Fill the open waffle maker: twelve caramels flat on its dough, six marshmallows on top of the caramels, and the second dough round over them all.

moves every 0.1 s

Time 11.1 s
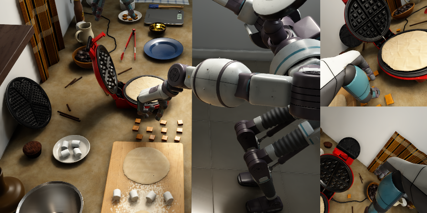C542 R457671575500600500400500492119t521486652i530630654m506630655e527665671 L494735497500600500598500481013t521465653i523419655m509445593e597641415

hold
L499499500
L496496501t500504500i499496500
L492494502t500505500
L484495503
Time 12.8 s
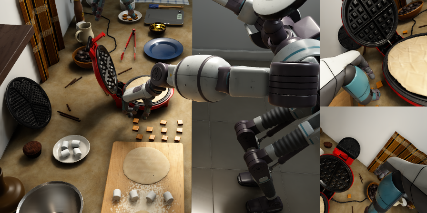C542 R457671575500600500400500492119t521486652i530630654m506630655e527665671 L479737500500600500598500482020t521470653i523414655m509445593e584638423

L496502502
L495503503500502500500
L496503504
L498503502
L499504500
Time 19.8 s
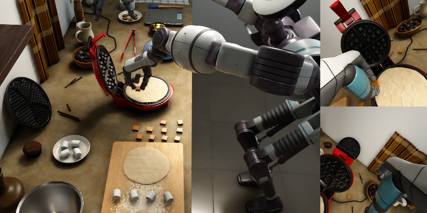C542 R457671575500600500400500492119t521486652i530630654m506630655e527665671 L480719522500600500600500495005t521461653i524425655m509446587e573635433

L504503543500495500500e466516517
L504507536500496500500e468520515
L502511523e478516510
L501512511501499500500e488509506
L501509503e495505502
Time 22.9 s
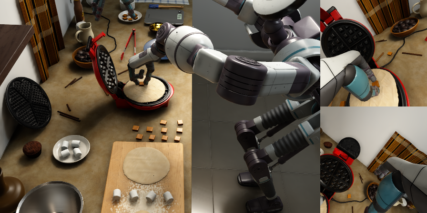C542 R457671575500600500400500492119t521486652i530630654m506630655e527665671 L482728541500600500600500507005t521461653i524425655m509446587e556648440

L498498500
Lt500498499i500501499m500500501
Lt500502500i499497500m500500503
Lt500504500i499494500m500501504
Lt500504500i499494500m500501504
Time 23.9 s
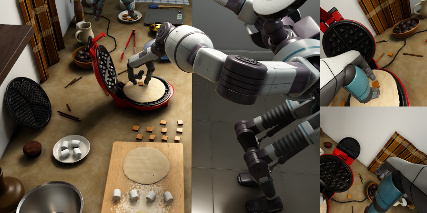C542 R457671575500600500400500492119t521486652i530630654m506630655e527665671 L482728541500600500600500508013t521465653i523418655m508446593e556647440

L501489499t500502500i500499500
L505483493500501500500
L510482483500503500500
L516487469500506500500
L522496459500508500500e537515457
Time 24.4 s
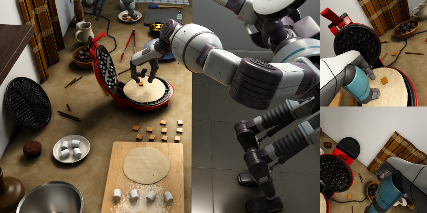C542 R457671575500600500400500492119t521486652i530630654m506630655e527665671 L487721533499600500600501502015t521467653i523418655m508446593e564646433

L525502454500510499500e541523454
L525505454500511499500e544528454
L524507455500511499500
L524509455500511500500
L523514456500511500500
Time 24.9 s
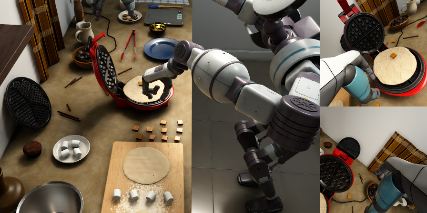C542 R457671575500600500400500492119t521486652i530630654m506630655e527665671 L500724510499600500598501482015t521467653i523418655m508446593e588659410

L522519460500510499500
L516526470499508499500
L509531482499506499500e517526487
L503527493500504499500e507517493
L501520498e502509497
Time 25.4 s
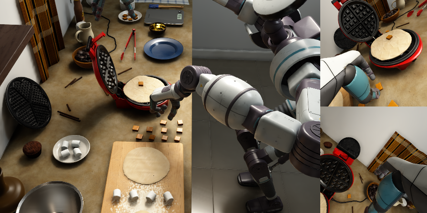C542 R457671575500600500400500492119t521486652i530630654m506630655e527665671 L506737499500600500596500471015t521467653i523418655m508446593e602673400

L500509500
hold
L500500500
hold
L500501500
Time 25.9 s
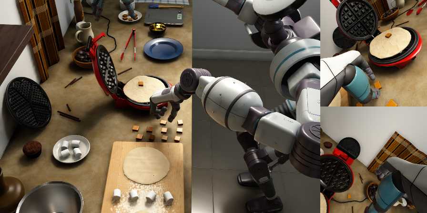C542 R457671575500600500400500492119t521486652i530630654m506630655e527665671 L506738499500600500596500471015t521467653i523418655m508446593e602674400

L499506500500502500500
L499512500500503500500
L499513500
L499510500t500498500i500502500
L500506500t500495500i500505500
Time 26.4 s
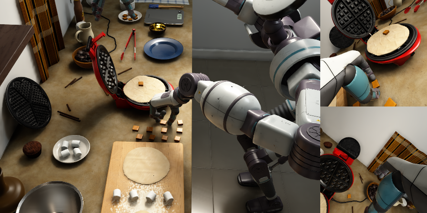C542 R457671574500600500400500492119t521486652i530630654m506630655e527665671 L505743499500600500595500468014t521466653i523419655m508446593e602675400

L500504500
Lt500495500i500505500
Lt500496500i501506500
Lt500496500i501507500
Lt500499500i500504499
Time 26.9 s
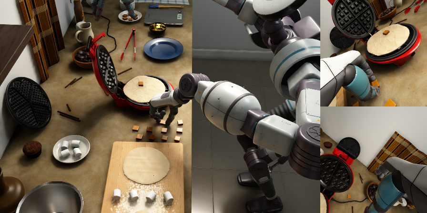C542 R457671575500600500400500492119t521486652i530630654m506630655e527665671 L505743499499600500595501468007t521461654i523421656m508446593e602675400

L501502500t501498499i501505498m500500498
L501498500m501500497
L501491500t501495499i501506499m501500496
L500479501500499500500m500500496
L498469503500497500500
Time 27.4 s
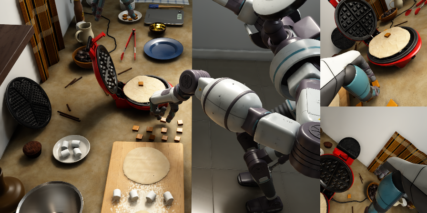C542 R457671574500600500400500492119t521486652i530630654m506630655e527665671 L505739499500600500595500469007t521462653i524424655m509446589e602674400

L494462510500494500500e489481509
L489461518500492500500m500500499e479474515
L483468527499491500500t499501500m500500506e468470521
L483479527499492500500t499498501i500503501m500500506
L490492516
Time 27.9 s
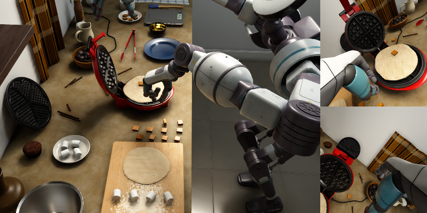C542 R457671575500600500400500492119t521486652i530630654m506630655e527665671 L499723508500600500598500481000t522457653i524428655m508446592e591661408

L497498504t500496500i501504500
Lt500495500i501506500
Lt500495500
Lt500496500
Lt500499500
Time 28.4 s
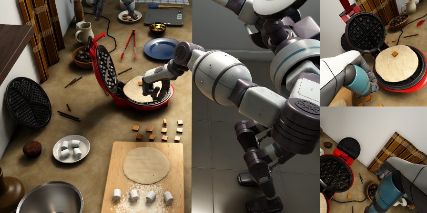C542 R457671574500600500400500492119t521486652i530630654m506630655e527665671 L499722509500600499598500482000t522452654i525434655m508446593e590660409

L500501499t500499499i500502499m500500499
L502502495500498500500t500504499i499496500
L505504492500496501500t500512500i498486500m501500500
L507509489500493501500t500516500i498481500m500500501
L508514487501491501500
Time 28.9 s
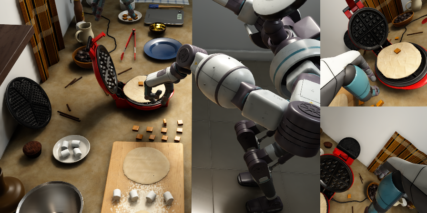C542 R457671574500600500400500492119t521486652i530630654m506630655e527665671 L500724506499600499599501488007t521461653i524423655m509446593e592662407

L508517485501490501500
L508517485500490502500
L508516486500491502500
L507516488500492501500
L505514492500494501500
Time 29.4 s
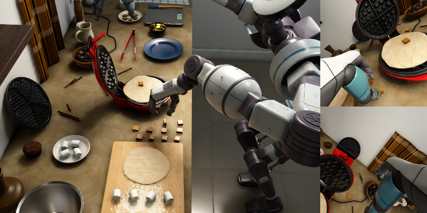C542 R457671574500600500400500492119t521486652i530630654m506630655e527665671 L504734499496600500600504505018t521468653i523415655m508446593e597667404

L502513495499496501500
L501515498
L500516500e496508499
L500514500
L499510499
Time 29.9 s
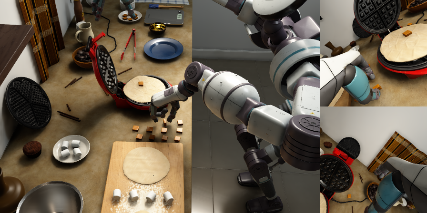C542 R457671575500600500400500492119t521486652i530630654m506630655e527665671 L505741498495600499600505508018t521468653i523415655m508446593e596670403

L496505500
L492501500
L490499500
L491499499
L495495499
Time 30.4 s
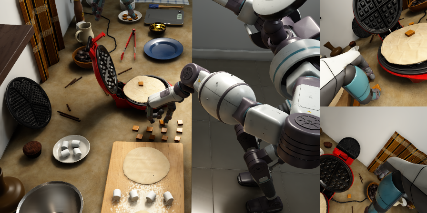C542 R457671575500600500400500492119t521486652i530630654m506630655e527665671 L501741497496600499600504508018t521468653i523415655m508446593e594670404

L501492500
L506491501
L508494500
hold
hold
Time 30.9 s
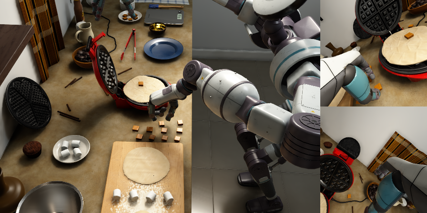C542 R457671575500600500400500492119t521486652i530630654m506630655e527665671 L503738498495600499600505508018t521468653i523415655m508446593e596669404

hold
hold
L501506501t500499500i500501500
L502512501500499500500
L502514500t500496499i500504499m500500498
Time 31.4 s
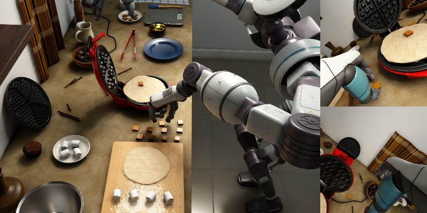C542 R457671575500600500400500492119t521486652i530630654m506630655e527665671 L503741498495600499600505509017t521468653i523416655m508446593e595669404

L501511500t500499500i500502500m500500499
L500507500t500496500i500505500
L500504500m500500501
L500503500i500505500
Lt500496500i501505500
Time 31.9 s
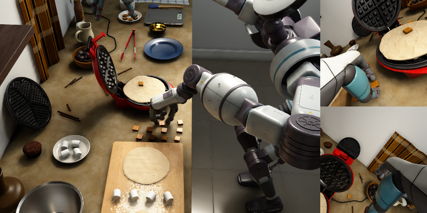C542 R457671575500600500400500492119t521486652i530630654m506630655e527665671 L504743498496600499600505509011t521465653i523422655m508446593e595670404

Lt500496500i501505500
Lt500496500i500505500
Lt500495500i500505500
Lt500494500i500505500
Lt500497499i500502499
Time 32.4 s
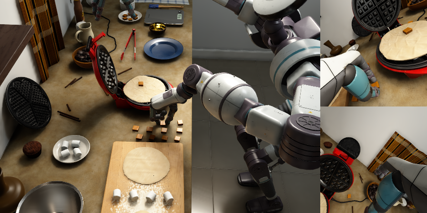C542 R457671575500600500400500492119t521486652i530630654m506630655e527665671 L504743498496600500600504509007t521464654i524427656m508446593e595670404

Lt501496499i501503499m500500498
Lm500500496
Lt501493499i501504499
Lm500500496
hold
L499503500
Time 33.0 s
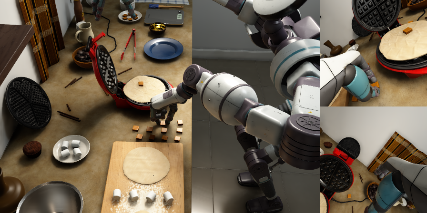C542 R457671575500600500400500492119t521486652i530630654m506630655e527665671 L504743498496600500600504509006t521463654i525428655m508446588e595670404

L499498500
L499492500
L499480501e503495500
L498469504e501491502
L494462511500501500500
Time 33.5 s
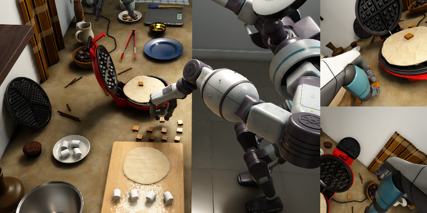C542 R457671574500600500400500492119t521486652i530630654m506630655e527665671 L503736498495600499600505509005t521462654i524427655m509446587e595668404

L489461519
L483468529500502500500
L479477536500502500500
L477485540500502500500e462477530
L477489541500502500500e462481531
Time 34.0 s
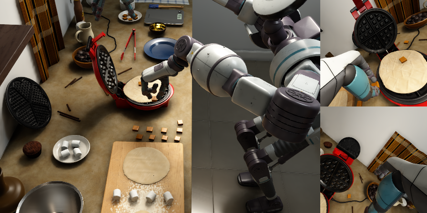C542 R457671575500600500400500492119t521486652i530630654m506630655e527665671 L495721513496600499600504506005t521462654i524427655m509446587e582654415

L477494542e462484533
L477498542500502500500e463486534
L479503538
L482508532
L489512520501501501500
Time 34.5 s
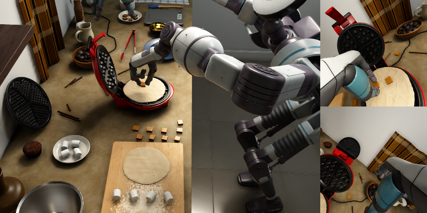C542 R457671575500600500400500492119t521486652i530630654m506630655e527665671 L484721533497600499600504503005t521462654i524427655m509446587e564648432

L495513509
L499509501
hold
Lm500500499
Li500501500
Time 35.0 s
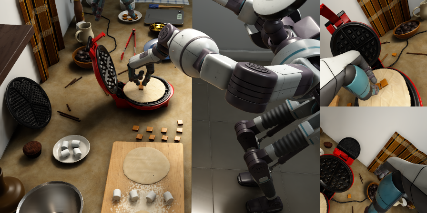C542 R457671574500600500400500492119t521486652i530630654m506630655e527665671 L482725535496600500600504502000t522457653i525431654m509446587e562649434

Lt499499500i499500501m500500506
Lt500497500i500502501
Lt500496501i500503501
Li501504500
L500499499t499502500i499495499
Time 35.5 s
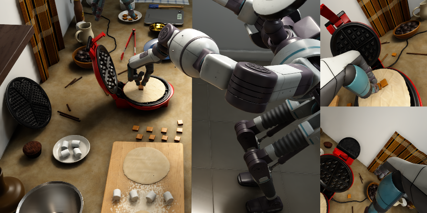C542 R457671574500600500400500492119t521486652i530630654m506630655e527665671 L482725535496600500600504502000t522454654i525433656m508446593e562649434

L501497495t499506500i498488500
L502495488500501500500t500510500i498486500
L505495477500502500500t500510500i499488500
L507497467500503500500
L508499457500504499500e532516466
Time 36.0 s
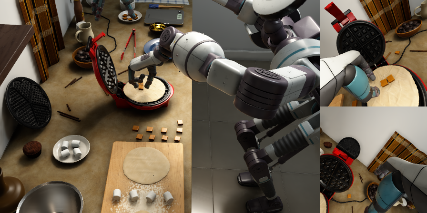C542 R457671575500600500400500492119t521486652i530630654m506630655e527665671 L484723527495600500600505500012t521465653i523419655m509446593e569650426

L509502451500505499500e537522463
L509507450500505499500e539525463
L510513451500505499500e539526466
L509518453500506499500e537528470
L508523456500505499500e535527474
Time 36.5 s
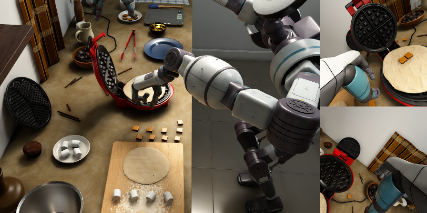C542 R457671575500600500400500492119t521486652i530630654m506630655e527665671 L489727502497600501599503490014t521466653i523418655m509446593e588663408

L507524462500504499500e528525481
L506522471499503499500e522521485
L504518482
L502514492500501500500
L500507498
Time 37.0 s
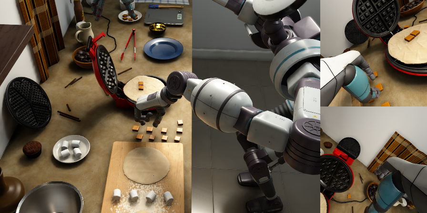C542 R457671574500600500400500492119t521486652i530630654m506630655e527665671 L491737489498600501599502485014t521466653i523418655m509446593e598672402

L500503499
hold
hold
L502501500500501500500
L503504501
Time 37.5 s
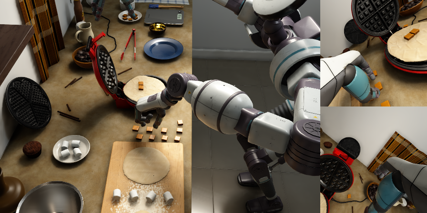C542 R457671575500600500400500492119t521486652i530630654m506630655e527665671 L492738489498600501599502485014t521466653i523418655m509446593e599673401

L502508501500501500500
L501511500
L500511500
L500508500t500497500i500502500
L500505500t500494500i500505500
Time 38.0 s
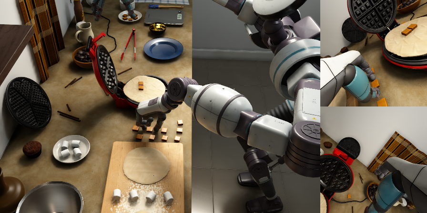C542 R457671575500600500400500492119t521486652i530630654m506630655e527665671 L492743489498600501599502484014t521466653i523418655m509446593e599674401

L500503500
Lt500494500i500505500
Lt500494500i500505500
Lt500497499i500502499
Lt501496498i501503499m500500497
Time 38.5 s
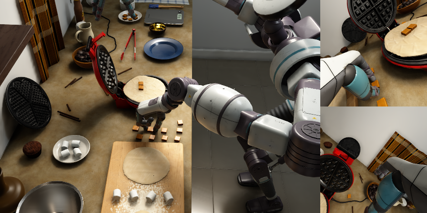C542 R457671575500600500400500492119t521486652i530630654m506630655e527665671 L492743489498600501599502484008t521463654i523423655m509446593e599674401

Lm500500496
L499502499t501493499i501504500
L499500499m500500497
hold
hold
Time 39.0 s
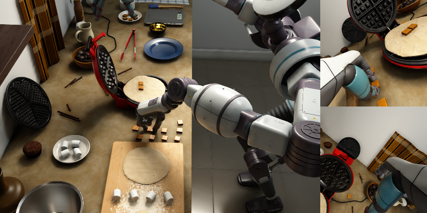C542 R457671575500600500400500492119t521486652i530630654m506630655e527665671 L492743489498600501599502484007t521461654i524423656m509445588e599674401

L500501500
hold
L500500500
L500495500
L500489501
L499479505500499500500
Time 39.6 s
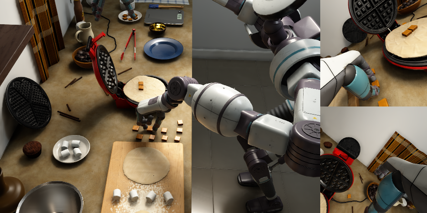C542 R457671574500600500400500492119t521486652i530630654m506630655e527665671 L492741489498600501599503484006t521461654i524423656m509445588e599674401

L498472512500498500500
L495466524500496500500e481479513
L493466534500495499500e472472520
L490469542499494500500e465468526
L489474546499493500500e463468529
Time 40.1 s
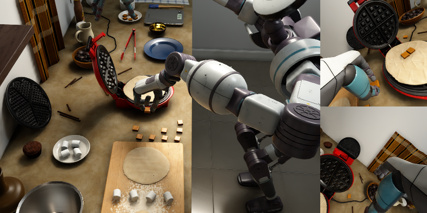C542 R457671574500600500400500492119t521486652i530630654m506630655e527665671 L489725502498600500600502491006t521461654i524423656m509445588e589662409

L489481549500493500500e460471534
L489489549500494500500e460473537
L489499545500495500500e464479534
L491506537500496500500e469487529
L494511523
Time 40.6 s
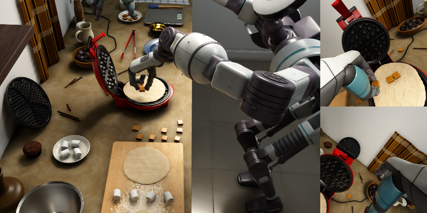C542 R457671575500600500400500492119t521486652i530630654m506630655e527665671 L484721525499600500600501502006t521461654i524423656m509445588e569650426

L497511511500499501500
L500508503
hold
L500501500
hold
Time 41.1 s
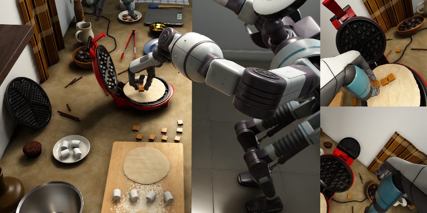C542 R457671574500600500400500492119t521486652i530630654m506630655e527665671 L483724528498600500600502503006t521461654i524423656m509445588e566650429

hold
hold
L500504499501497500500
L499509499501494500500
L499510500500495500500
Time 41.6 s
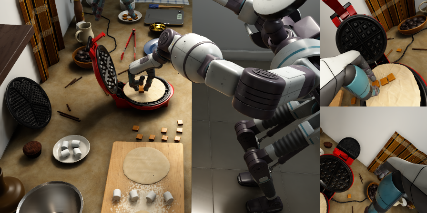C542 R457671574500600500400500492119t521486652i530630654m506630655e527665671 L483726528498600501600502507006t521461654i524423656m509445588e565650429

L499506500t501497499i500504499m500500499
L500502500t500499500i500501500
Lt500501500i500499500m500500501
Lm500500501
Lt500501500i500499500
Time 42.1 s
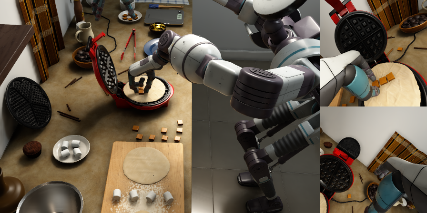C542 R457671574500600500400500492119t521486652i530630654m506630655e527665671 L483728528498600500600502508008t521462654i524422656m509445588e565650430

Lt500501500i500499500
Lt500503500i499497500
Lt500505499i499495499m500500501
Lt500503499i499496499m500500502
Li500499499m500500503
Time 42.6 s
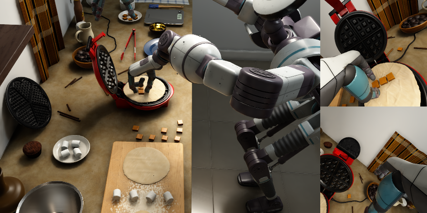C542 R457671575500600500400500492119t521486652i530630654m506630655e527665671 L483728528498600500600502508014t521466653i523418655m509445589e565650430

hold
L500495500t500499500i500501500m500500502
L500489498m500500502
L499483491500502500500
L499482481500505500500
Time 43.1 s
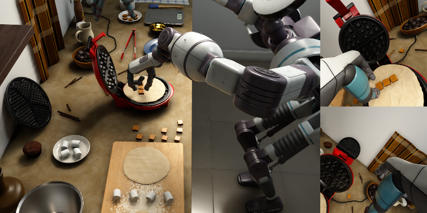C542 R457671575500600500400500492119t521486652i530630654m506630655e527665671 L483724527498600500600502508013t521465653i523418655m509445593e567649429

L499491468500508500500e525514473
L498502457500510500500e530522467
L497511451500511499500e532528465
L496513451500512500500
L496516453500512500500
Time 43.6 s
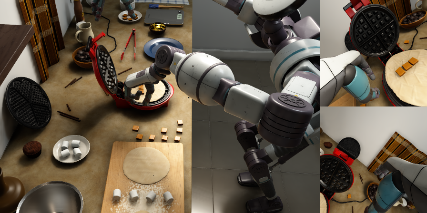C542 R457671574500600500400500492119t521486652i530630654m506630655e527665671 L481725503498600500599502487013t521465653i523418655m509445593e582659413

L495519456500511500500
L496523463500510500500
L496525471500508500500e514522487
L498522483500505500500
L499517493
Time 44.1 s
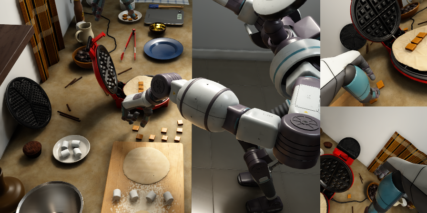C542 R457671574500600500400500492119t521486652i530630654m506630655e527665671 L480736489498600501596502474013t521465653i523418655m509445593e591670405

L500509499500501500500
hold
hold
hold
L498502504500499500500t500501500
L496504507500498500500
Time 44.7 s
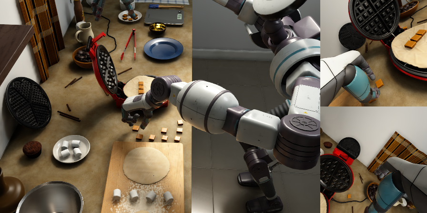C542 R457671574500600500400500492119t521486652i530630654m506630655e527665671 L479738489498600501596502473013t521465653i523418655m509445593e591671405

L497508506500498500500
L499511503
L500511501
L500508500t500498500i500502500
L500505499t500495500i500505500
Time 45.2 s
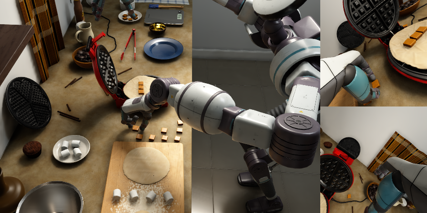C542 R457671574500600500400500492119t521486652i530630654m506630655e527665671 L479743491498600501597502475014t521466653i523419655m509445593e589671406

L500503500
Lt500496500i500505500
Lt501495500i501505500
Lt501498499i500503499m500500499
Lt501498499m500500497
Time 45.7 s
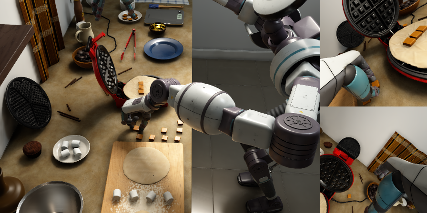C542 R457671575500600500400500492119t521486652i530630654m506630655e527665671 L479743491498600501597502475008t521462654i524423655m509445593e588671406

Lm500501496
L500496500t501497499i501503499m500500496
L500489500t501497500m500500497
L501478504500499500500
L504470509500497500500e500490503
